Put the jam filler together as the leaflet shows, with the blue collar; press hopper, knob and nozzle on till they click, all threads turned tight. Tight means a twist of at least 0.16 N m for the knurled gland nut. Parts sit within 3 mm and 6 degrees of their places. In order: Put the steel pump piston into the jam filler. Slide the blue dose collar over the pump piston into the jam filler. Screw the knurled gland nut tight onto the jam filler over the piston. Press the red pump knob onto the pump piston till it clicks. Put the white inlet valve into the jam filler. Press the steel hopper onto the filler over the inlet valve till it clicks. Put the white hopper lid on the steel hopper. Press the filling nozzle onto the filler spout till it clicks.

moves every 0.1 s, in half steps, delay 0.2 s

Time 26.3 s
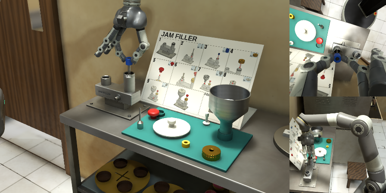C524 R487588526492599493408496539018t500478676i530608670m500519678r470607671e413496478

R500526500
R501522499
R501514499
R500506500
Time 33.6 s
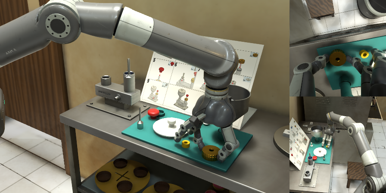C524 R549633448502600505434497575048t500464676i530603672m500534678r470603672e452538449

R496466502500498500500t500516496i500495502r500494503
R485448513500494500500i500496502
R473436530500492500500
R460426550500488500500
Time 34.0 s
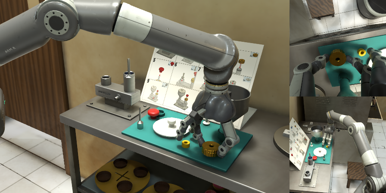C524 R547626449501600505432497573048t500464676i530596676m500534678r470596676e450534449

R446426565500484500500
R440426575500482500500
R434428581500478503500
R433432585500476503500
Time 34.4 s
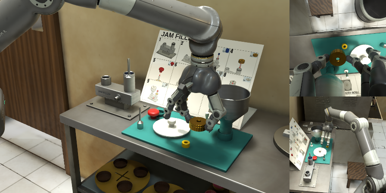C524 R537610462502600505424498565048t500464676i530594676m500534678r470595676e439517454

R433436585501474501500
R430438585500474503500
R430440588500474503500
R432442589500472503500
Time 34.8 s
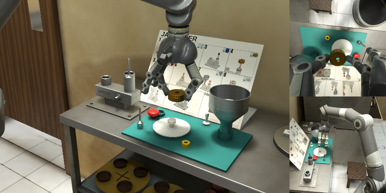C524 R521596481501600505413498549048t500464676i530594676m500534678r470595676e426504460

R432444589500472503500
R429448590501476501500
R429452590500478500500
R433458585499480501500
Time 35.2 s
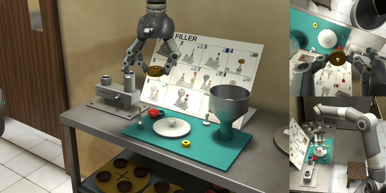C524 R506584501500600506405498531048t500464676i530594677m500534678r470595676e414496465

R440466578500482503500
R449478567501486501500
R455488559501490501500
R465500544501494501500
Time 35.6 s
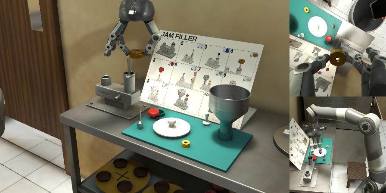C524 R492577518499600505402498517048t500464676i530594676m500534678r470595676e406492469

R477514528500496500500
R489518515
R497512506501498501500
R500508500
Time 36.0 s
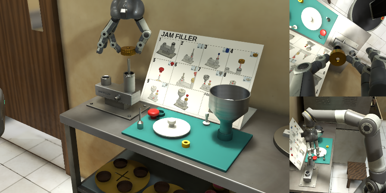C524 R486579526499600505401498514048t500464676i530594676m500534678r470595676e405491471

R500504497
hold
hold
hold
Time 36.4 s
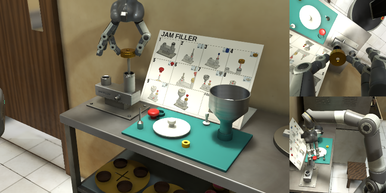C524 R486580526498600505401497513048t500464676i530594676m500534678r470595676e405491471

R503506500
R503514500499502501500
R503518500
R500516500
R500514500
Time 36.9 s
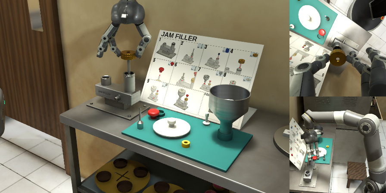C524 R487583526497600505401496514048t500464676i530594676m500534678r470595676e407492471

R500512500
R500512500
R499512499
R499518499
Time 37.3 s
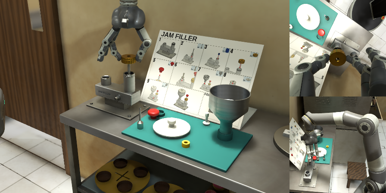C524 R487586526497600505401497514048t500464676i530594676m500534678r470595676e408492471

R500524500
R501532499499500499500
R501530499
R499522499
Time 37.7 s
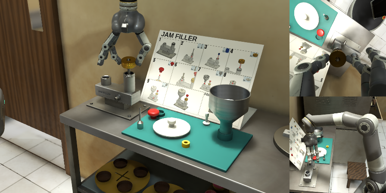C524 R487591526498600504401497514047t500463676i530594677m500534678r470595676e409493471

R500518500
R500514500
R499510499
R499508499
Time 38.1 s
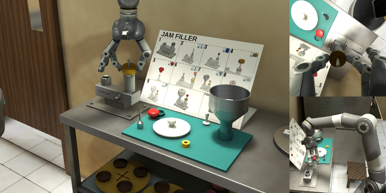C524 R487596526498600504401497514047t500463676i530594677m500534678r470595676e410494472

R500508500
R500508500
R501506499
hold
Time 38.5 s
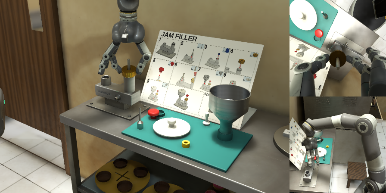C524 R486598526498600504401497514047t500464676i530594677m500534677r470595676e411494472

R501504499
hold
hold
hold
R500504497500502500500
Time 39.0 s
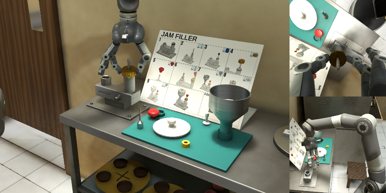C524 R487598526498600504401498514047t500464676i530594677m500534677r470595676e411494472

R501506499500512500500
R501508499500526500500
R501508499500546500500
R500506497500566500500
R500504494500580500500
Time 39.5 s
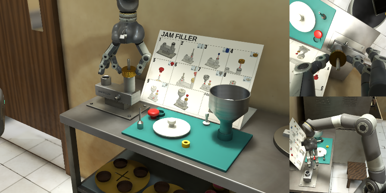C524 R487598526499600505404498528047t500464675i530594677m500534677r470595676e410494473

R500500494500590500500
R500502494499594501500
R501502496500594500500
R503500494500594500500
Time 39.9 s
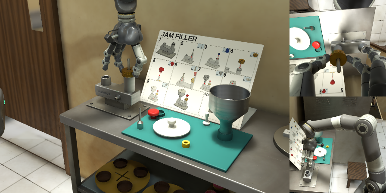C524 R486599526502600505439497579047t500465675i530594677m500535678r470595676e407493475

R503500494500592500500
R503502494500592500500
R503500494500596500500
R503500494499598501500
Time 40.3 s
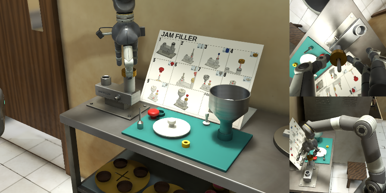C524 R486599526504600503506497600047t500466675i530594677m500536678r470595676e405492478

R505500494497598500500
R505500494499598499500
R504500493499598499500
R505500491500600500500
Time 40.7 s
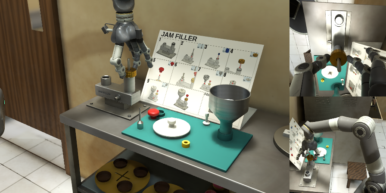C524 R486599527504600499573498569047t500465675i530594677m500535678r470595676e404492482

R505500491499602501500
R505500491497602500500
R504500490497604500500
R502500489499604501500
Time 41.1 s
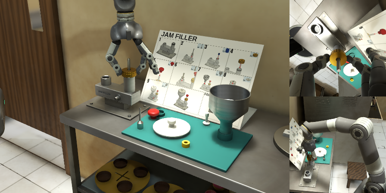C524 R486599527502600497600498499047t500465675i530594677m500535678r470595676e404493486

R502500489500606500500
R502500489497608500500
R501500490499608501500
R501500490499606501500
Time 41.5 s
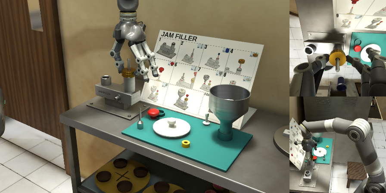C524 R487599527499600496568498427047t500463676i530594677m500533677r470595676e405495490

R500500492497606500500m500478494
R500500492497608500500
R500500492500608500500
R500500492500594500500
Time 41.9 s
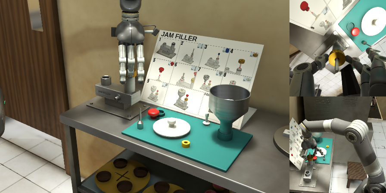C524 R487599526495600498493498400047t500462676i530594677m500532678r470595676e404495494

R501500493499570501500
R501500493499544501500
hold
R503500494499504499500
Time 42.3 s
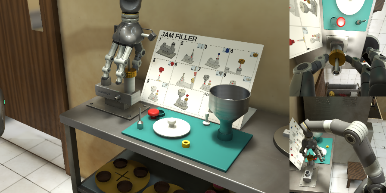C524 R487599526495600502435498424047t500462676i530594677m500532678r470595676e402495495

hold
hold
R501500493499498501500t500510498m500488497
R501498490499496501500t500501500m500499500
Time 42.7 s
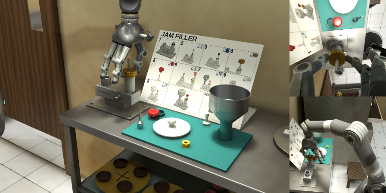C524 R487599526496600502432498427047t500462676i530594677m500532678r470595676e402495495

R501498490500488500500t500499500m500501500
R501498493500474500500t500498500m500503500
R501500496499454501500t500498500m500505500
R499500499500434500500t500496500i500507497m500509500r500507497
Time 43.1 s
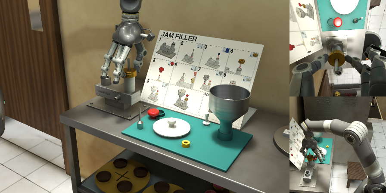C524 R487599525495600501438498422051t500458676i530594677m500532678r470595676e403495495

R497500500500414500500t500496499i500517491r500517491
R499500499499402499500t500496499i500517491r500518489
R499502501500396497500i500516489r500514490
R499500501501394499500i500513490r500512491
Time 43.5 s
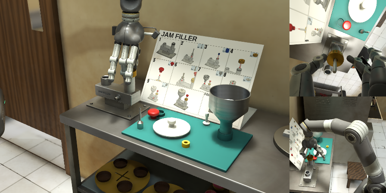C524 R487599525496600498490497401064t500453676i530605671m500540678r470606671e404495493

R500498500501396499500t500501500i500511491r500511491
R500500500501396499500t500503500i500508494
R500500500501396499500r500504496
R500500500501400499500
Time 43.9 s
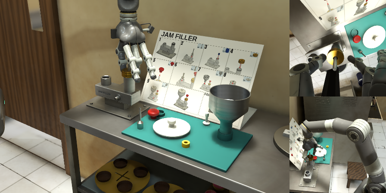C524 R487599525500600496566497425066t500453675i530622659m500541678r470621660e403494489

R500500500503402500500
R499500499503404500500r500501500
R499500499501404501500
R500500500501406501500
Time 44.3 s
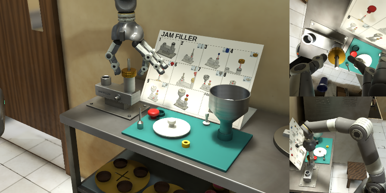C524 R487599525503600499600497494064t500455675i530624657m500541678r470624657e403492484

R501500501501406501500
R501500499500404500500
R500500500500404500500
R500500500500406500500
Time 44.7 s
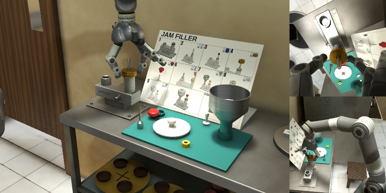C524 R487599525502600501577498564064t500455675i530624657m500541678r470625657e405493481

R500500500500406500500i500500499
R499502499500404500500
R499502499500404503500i500501499
R501500499500406503500
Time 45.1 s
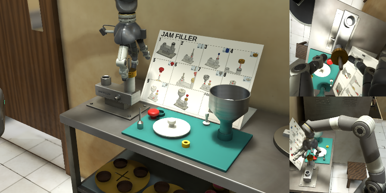C524 R487599525501600502513498599064t500455675i530623658m500542678r470625657e407493478

R501500499500406500500
R500500500500404500500
R500500500500404500500
R501502499500402500500
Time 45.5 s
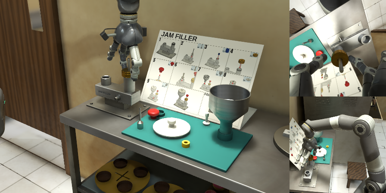C524 R487599525498600502442498581065t500455675i530625656m500543678r470625657e410494476

R500500500500414500500
R500500500500436500500
R500500500500462500500
hold
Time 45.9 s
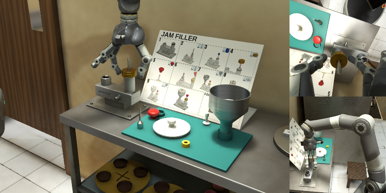C524 R487599525497600500403497525065t500455675i530625657m500542678r470625657e412495473

R500500500500498500500
hold
hold
R499498501500504500500t500505500m500495500
